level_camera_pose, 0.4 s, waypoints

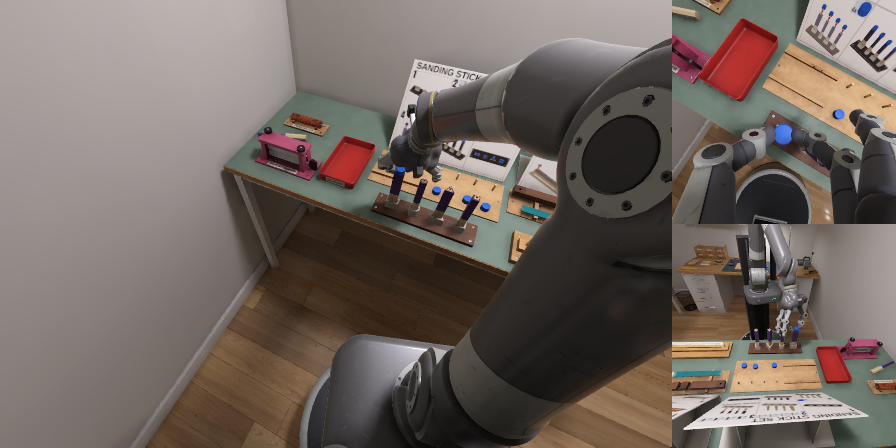R 179 542 569, -1 88 47, 100 -1 3, 19, tips 0 -23 175, 30 94 176, 0 19 176, -30 94 176. Base. Camera 715, 0 82 58, 100 0 0
R545635392499588547600499503019t500500500i500500500m500500500r500500500 B500500500

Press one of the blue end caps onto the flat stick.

R545636392499588547600499503023t500497500m500502501
